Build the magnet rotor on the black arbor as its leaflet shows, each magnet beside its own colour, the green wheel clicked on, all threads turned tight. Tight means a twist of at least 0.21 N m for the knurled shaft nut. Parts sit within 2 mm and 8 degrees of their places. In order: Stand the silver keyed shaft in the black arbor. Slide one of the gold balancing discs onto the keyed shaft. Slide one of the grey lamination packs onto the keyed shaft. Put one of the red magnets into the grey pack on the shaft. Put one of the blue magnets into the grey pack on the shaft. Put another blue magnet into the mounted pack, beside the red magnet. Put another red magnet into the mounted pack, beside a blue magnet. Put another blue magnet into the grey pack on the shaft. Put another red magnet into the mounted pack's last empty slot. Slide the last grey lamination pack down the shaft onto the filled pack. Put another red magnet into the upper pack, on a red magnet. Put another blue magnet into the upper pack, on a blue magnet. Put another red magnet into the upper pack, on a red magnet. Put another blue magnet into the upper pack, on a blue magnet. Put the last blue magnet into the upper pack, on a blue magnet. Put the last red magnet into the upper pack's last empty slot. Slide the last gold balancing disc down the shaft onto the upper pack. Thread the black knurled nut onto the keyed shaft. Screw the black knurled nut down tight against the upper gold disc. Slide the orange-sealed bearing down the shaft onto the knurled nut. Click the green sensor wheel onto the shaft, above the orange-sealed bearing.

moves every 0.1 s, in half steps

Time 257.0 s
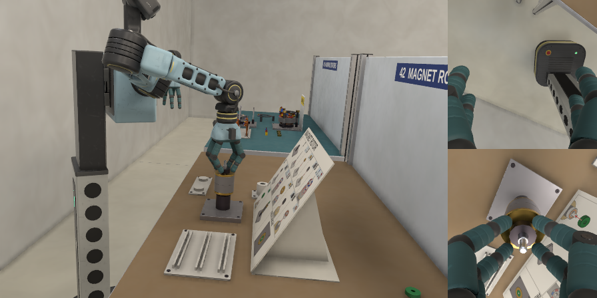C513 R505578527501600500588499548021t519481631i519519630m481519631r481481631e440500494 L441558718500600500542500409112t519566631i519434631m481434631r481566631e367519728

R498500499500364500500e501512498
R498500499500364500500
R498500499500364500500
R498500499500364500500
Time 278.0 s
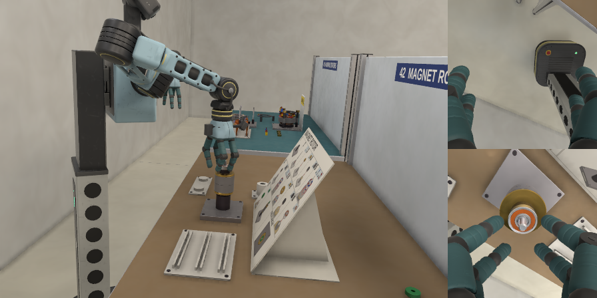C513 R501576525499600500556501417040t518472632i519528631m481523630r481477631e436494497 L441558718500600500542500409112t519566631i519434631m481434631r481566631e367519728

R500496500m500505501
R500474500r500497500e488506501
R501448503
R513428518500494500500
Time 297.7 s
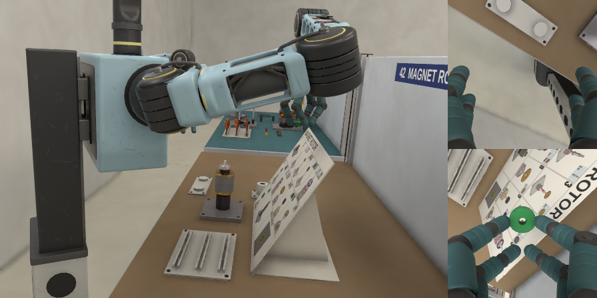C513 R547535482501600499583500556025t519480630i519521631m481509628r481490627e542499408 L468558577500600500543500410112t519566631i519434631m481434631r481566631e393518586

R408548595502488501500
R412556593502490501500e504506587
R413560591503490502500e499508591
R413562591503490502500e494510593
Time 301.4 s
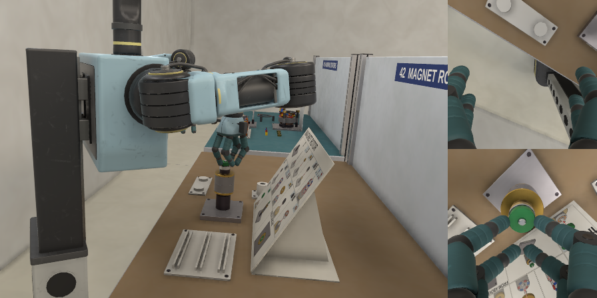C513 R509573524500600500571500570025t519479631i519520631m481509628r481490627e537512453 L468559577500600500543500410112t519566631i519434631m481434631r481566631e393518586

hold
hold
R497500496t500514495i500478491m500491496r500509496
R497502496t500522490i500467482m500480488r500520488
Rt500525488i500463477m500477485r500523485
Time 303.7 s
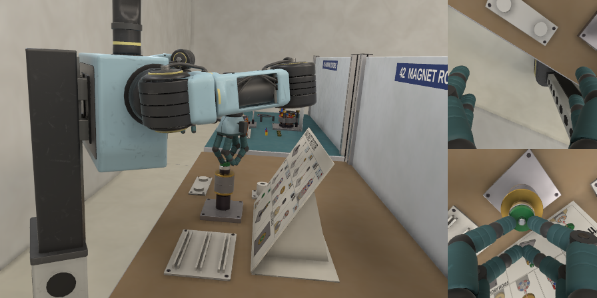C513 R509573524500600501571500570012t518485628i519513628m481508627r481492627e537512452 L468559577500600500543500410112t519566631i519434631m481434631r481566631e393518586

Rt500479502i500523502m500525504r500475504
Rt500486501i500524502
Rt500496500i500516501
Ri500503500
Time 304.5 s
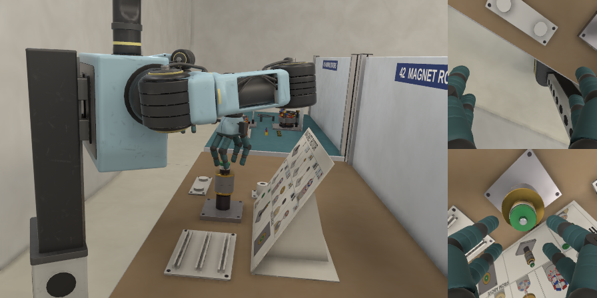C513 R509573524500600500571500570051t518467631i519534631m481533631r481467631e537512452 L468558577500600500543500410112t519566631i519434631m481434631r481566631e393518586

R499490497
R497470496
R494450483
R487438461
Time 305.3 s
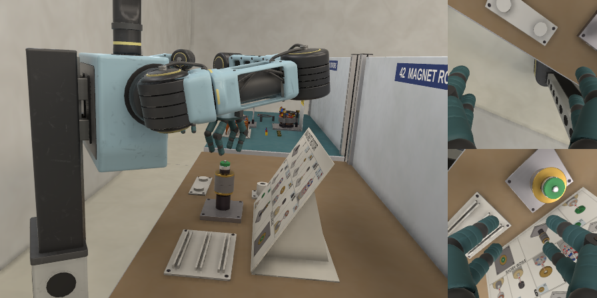C513 R504559509500600501571499570051t518467631i519534631m481533631r481467631e541505442 L468558577500600500543500410112t519566631i519434631m481434631r481566631e393518586

R471470408
R476476425
R482482446
R490490469
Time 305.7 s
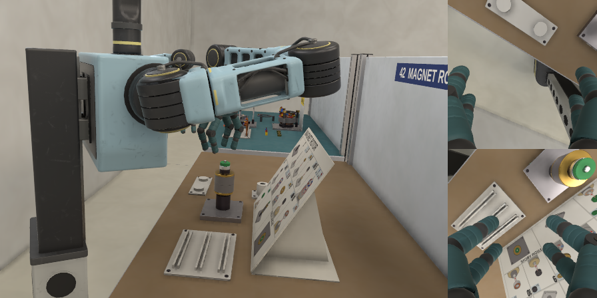C513 R501555497500600501571499570051t518467631i519534631m481533631r481467631e543503433 L468558577500600500543500410112t519566631i519434631m481434631r481566631e393518586

R494496485497500501500
hold
hold
hold
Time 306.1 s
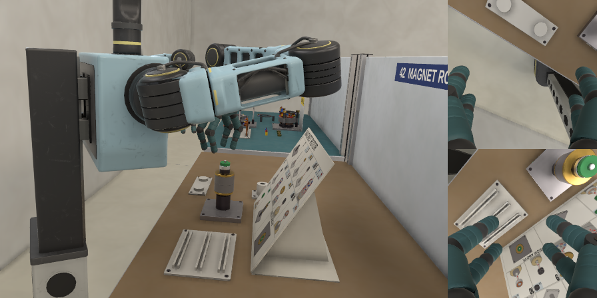C513 R500555497500600500571500570051t518467631i519534631m481533631r481467631e543502433 L468559577500600500543500410112t519566631i519434631m481434631r481566631e393518586

hold
hold
hold
hold
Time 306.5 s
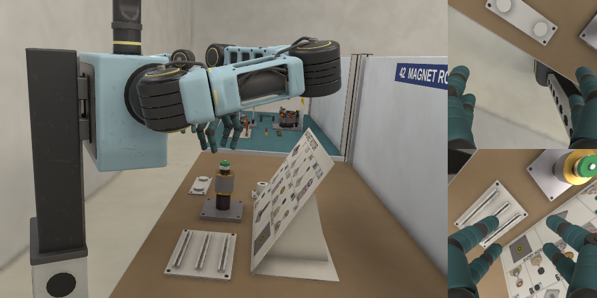C513 R500555496500600500571500570051t518467631i519534631m481533631r481467631e543502433 L468559577500600500543500410112t519566631i519434631m481434631r481566631e393518586

hold
hold
hold
hold
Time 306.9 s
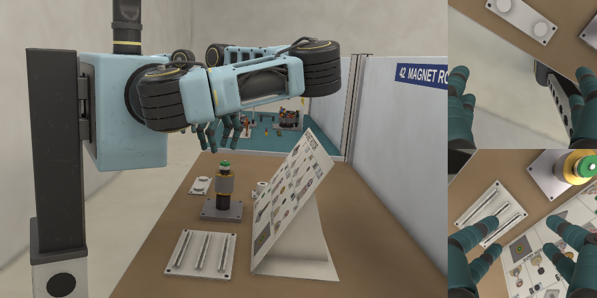C513 R500555497500600500571500570051t518467631i519534631m481533631r481467631e543502433 L468559577500600500543500410112t519566631i519434631m481434631r481566631e393518586

done
